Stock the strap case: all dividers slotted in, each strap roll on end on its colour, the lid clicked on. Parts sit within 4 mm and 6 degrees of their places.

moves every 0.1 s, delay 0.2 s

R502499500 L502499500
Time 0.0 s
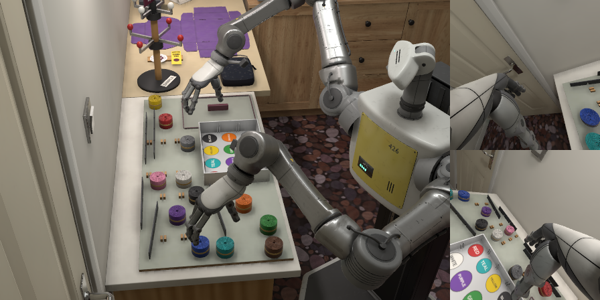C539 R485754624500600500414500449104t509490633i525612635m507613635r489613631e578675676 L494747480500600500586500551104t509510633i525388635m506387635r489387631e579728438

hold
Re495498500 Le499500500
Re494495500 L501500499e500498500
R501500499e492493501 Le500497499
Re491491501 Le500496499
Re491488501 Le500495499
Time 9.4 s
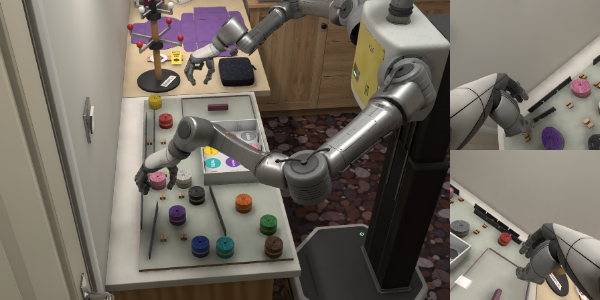C539 R475769683489599499401489489026t515529634i526571636m506572635r490544571e569721749 L453772540501600500600499501046t514476633i524416635m506412635r489410631e552716489

R460510458499500504500t501514497i499493498m500494498r500500498 L495532478500501500500
R461510459499500505500t500501500i499500500m500499500r499500500e465520456 L498527488
R462512460500500505500t500503500i500499500m500498500e468517455 L501518496
R463514461500500505500t499495502i501503501m500502501r500500501e471515454 L502507499500500501500
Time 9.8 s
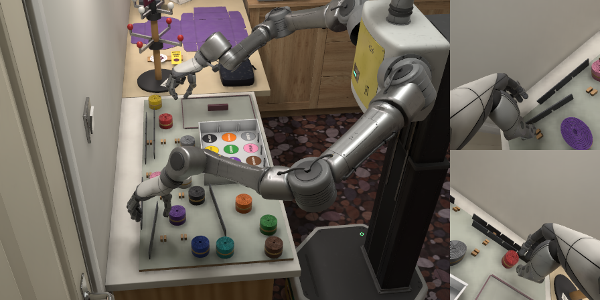C539 R458774666485599498402485489017t516534633i525566635m506568634r490544571e554734733 L449784526501600500600499499060t512487634i525411636m506410635r489410631e554720488

R467520465
R472527471499501504500
R481531481i500501500
R490530491
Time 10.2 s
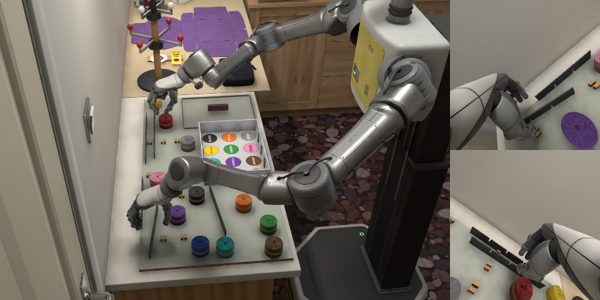C539 R443780650481598498402481489017t516534634i526567635m506567635r489544571e542740715 L449789525500600500600500499060t512487634i525411636m506410635r489410631e555723489

R497522498
hold
R501501500
hold
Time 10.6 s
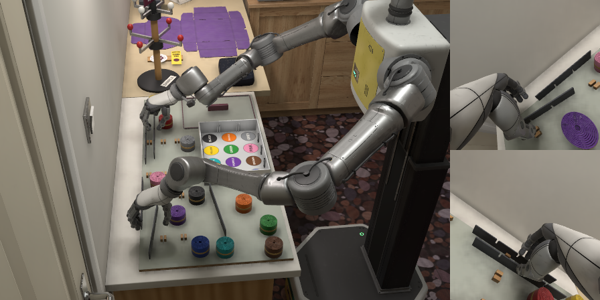C539 R437792644479598498403479490019t516533635i526568635m506568635r489544571e541746706 L449789525500600500600500499060t512487634i525411636m506410635r489410631e555723488

hold
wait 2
R502498502 L501498501
hold
L502498501
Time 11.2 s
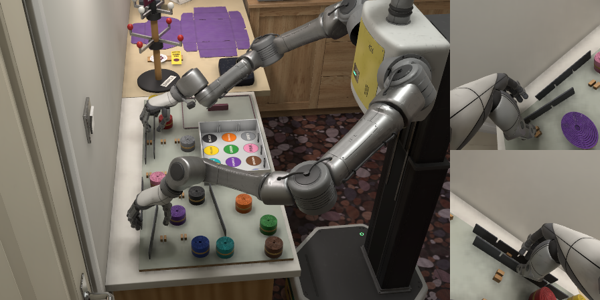C539 R437793644478598498403478490019t516533635i526568635m506568635r489544571e541747705 L449789525500600500600500499060t512487634i525411636m506410635r489410631e555723488

hold
hold
Li500499500
R501498500 Lt499503501i500496501m500499500r500502500
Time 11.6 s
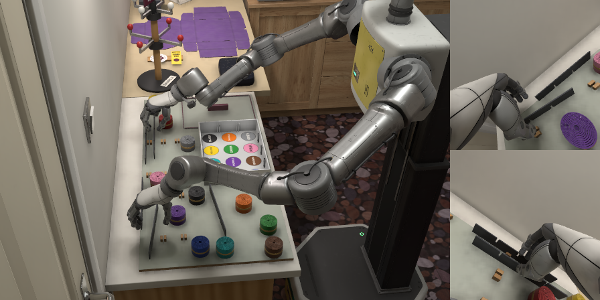C539 R437793645478598498403478490019t516533635i526568635m506568635r489544571e541747706 L449789525500600500600500499060t512487634i525411636m506410635r489410631e555722488

Lt498510501i500490501m500492500r499518494
Lt497517500i501483500m500484500r499537476
Lt497519498i501484499m500480500r500542451
Lt498513498m500485500r501526449
Li500494499
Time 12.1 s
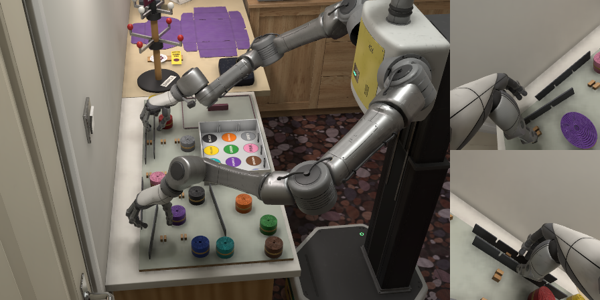C539 R437792645478598498403478490019t516533635i526568635m506568635r489544571e541746706 L449789525500600500600500499087t510500635i525397636m506399636r488440615e555722488

hold
hold
R501506501t501503500i500498500m500498500 L500505501t501495501i500503501m500502500
R500512501t501506500i500495500m500495500 L500510502t501491501i500506501m500505500
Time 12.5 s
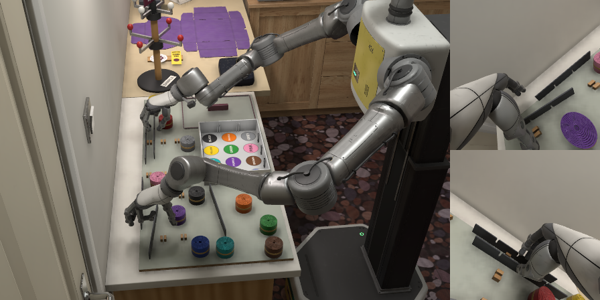C539 R437792645478598498403478490019t516533635i526568635m506568635r489544571e541746706 L449789525500600500600500499104t509510633i526388635m507388636r489457572e555722488

R499515501t501506500 L500509502t502489501i500509500m500508500
R499512501t501505500i500495500m500495500 Lt502489500i500510499m500510500
Rt501505500i500495500m500495500 Lt502490500i500509499m500511500
R501501501t501505500i500495500m500495500 Lt502490500i500509500m500511500
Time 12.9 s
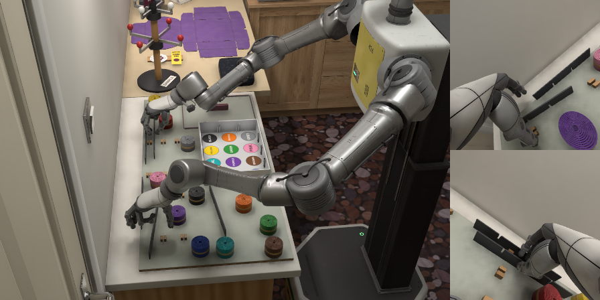C539 R436797645479598498403478490009t517539635i526564635m506563635r489544571e542748704 L448792526500600500600500499088t510500634i525397636m506394636r489457572e554724490

Rt501505500i500495500m500495500 Lt502490500i500510500m500511500
R501499500t500501500i500497500m500499500 Lt502489500i500510500m500511500
Rt501507497i499497498m500497498r500500499 Lt502490500i500511500m500511500
Rt501514494i498495497m500495496r500500497 Lt501491500i500511500m500511500
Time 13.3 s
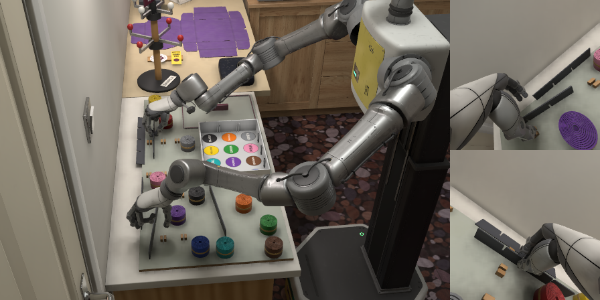C539 R436798645478598498403478490001t517542635i526559636m506559636r489544571e542749704 L449792526500600500600500499062t512487634i525409635m506408636r489457572e554724490

Rt502518493i498493497m500493496 Lt501491500i500511500m500511500
R501497500t502517494r500500497 Lt501491500i500511500m500511500
R501491500t501516494i498492497r500500497 Lt501491500i500511500m500511500
R502484500t501515494r500500497e494491503 Lt501496500i500505500m500506500
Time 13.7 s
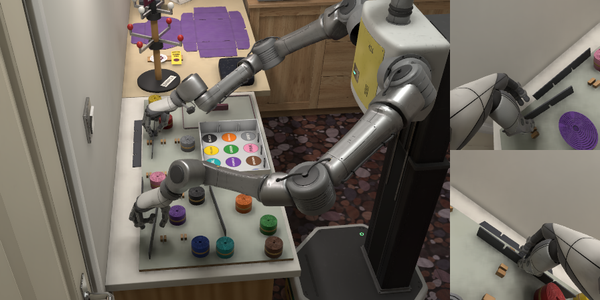C539 R436799645478598498403478490000t517544634i526559635m507558634r489544568e542749704 L448792526500600500600500499036t514475634i525423635m506422636r489457572e554724490

R503476500t501515494r500500497 Lt500497500i500504500m500504500
R507471498501500500500t501515494r500501497 Lt500501500i500501500m500501499
R519469491501500499500t501516494r500501497 Lt500496499i500503499m500504499r500499498
R532470485501500498500t501516494r500501497 Lt500499500i500501500m500501500r500499499
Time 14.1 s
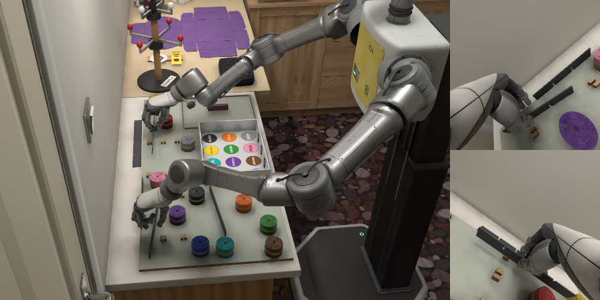C539 R437792645478598498403478490000t517544634i525558635m507558635r489544564e541746706 L448792526500600500600500499022t515469634i525431635m506431636r489457572e554724490

R543479480501499497500t501516494r500501498 L502499500
R548489477502499497500t501515494e505504502 Lt500494499i500503500m500502499r500500499
R549496476502499497500t501515494r500501499e505507498 Lt500499500i500499500m500499500r500500501
R549498475502500497500t501515494e504509495 Li500499500
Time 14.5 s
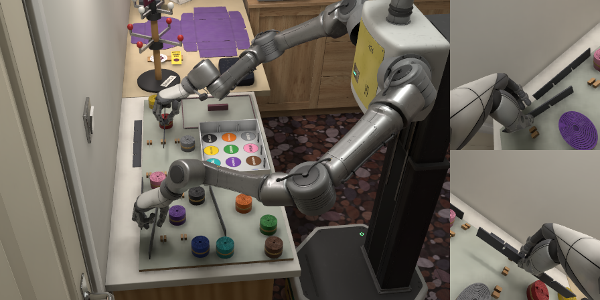C539 R450782638480598499403480489000t517544634i525558635m507558635r489545561e542745710 L449792526500600500600500499019t516468634i525432635m506433635r489456571e554724490

R550499475502500496500t501515494
R551499475t501516494
R551498475502499497500t501516494
R550499475502499496500t501515494
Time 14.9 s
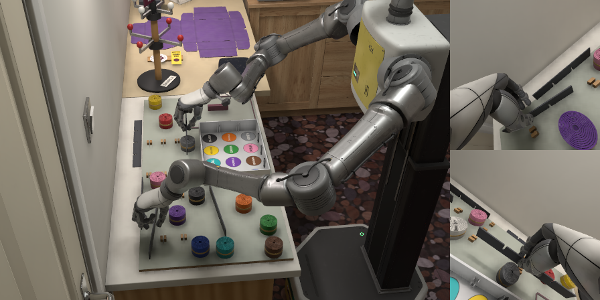C539 R470781629484599502402484489000t517544634i525558635m507558635r489546560e545749709 L449792526500600500600500499018t516467634i525432635m506432635r489456572e554724490

R549500476502499496500t501515494e501512483
R547501477t501515494e502512482
R538502482501500497500t501515494e502511484
R527504486t501515494
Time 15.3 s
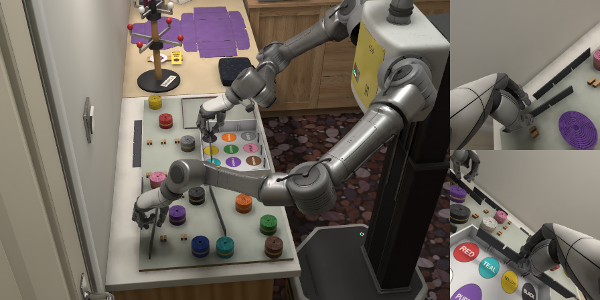C539 R490780619487599504402488487000t517544634i525558635m507558635r489546560e547755704 L449792526500600500600500499018t516467634i525432635m506432635r489456572e554724490

R515504493t501516494
Rt501515494
Rt501515494i499493497
Rt500515494
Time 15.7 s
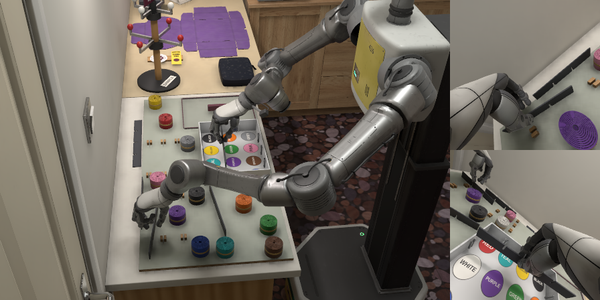C539 R500782614489599504401490487000t517544634i525558635m507558635r489546560e549759699 L449792526500600500600500499018t516467634i525432635m506432635r489456572e554725490

R501500500t500515494
R501503501500499499500t500515494
R500506502499499498500t500515494
R500507502t500515494
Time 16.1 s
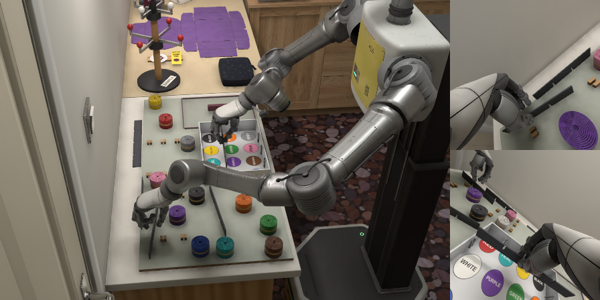C539 R500782614490599504401490487000t517544634i526558635m507558635r489546560e549759699 L449792526500600500600500499018t516467634i525432635m506432635r489456572e554725490

R500505501t500515494
R501503499t500515494
R501501497t500515494
R502501498499499500500t500515494
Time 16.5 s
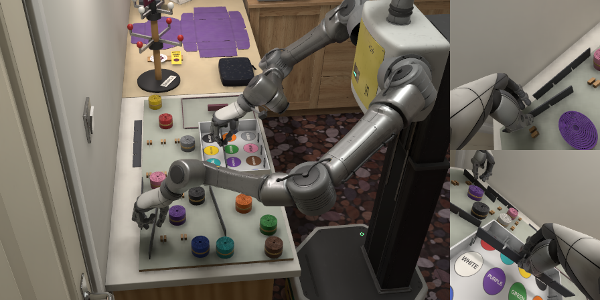C539 R499785614491600503401492487000t517544634i526558635m507558635r489546560e550759699 L449792526500600500600500499018t516467634i525432635m506432635r489456572e554725490

R501502499498499500500t500515494
R501505501497500500500t500515494
R501508501496500500500t500516494
R501511501t500516494
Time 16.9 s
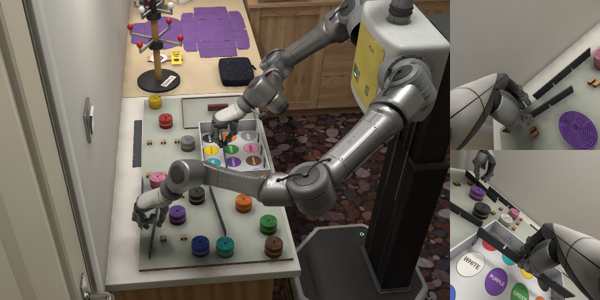C539 R499786613491600502401492486000t517544634i526558635m507558634r489546560e550760700 L449792526500600500600500499018t516467634i525432635m506432635r489456572e554725490

R501513501499500500500t500516494
R501516501t500515494
R501517501t500515494e504502501
R502516500t500515494
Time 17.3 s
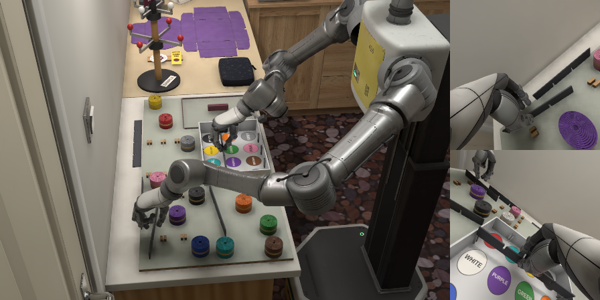C539 R499791614492600499401492486000t517544634i526558635m507558635r489546560e553762701 L449792526500600500600500499018t516467634i525432635m506432635r489456572e554725490

R501513500t500515495
R501507501t500515495
Rt500515495
Rt500515494
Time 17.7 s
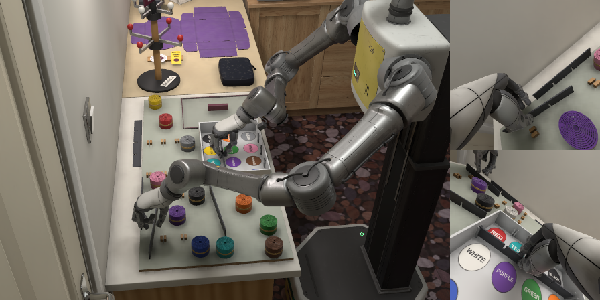C539 R499797614492600499401492486000t517544634i526558635m507558635r489546560e556763702 L449792526500600500600500499018t516467634i525432635m506432635r489456572e554724490

Rt500515494
Rt500512496i498495499m499495498
Rt500504499i499498499m500498499
R501498500t500499500i500500499m500501500
R501497500i501501500
Rt500499500m500501500
R501497501i500501500m500501500
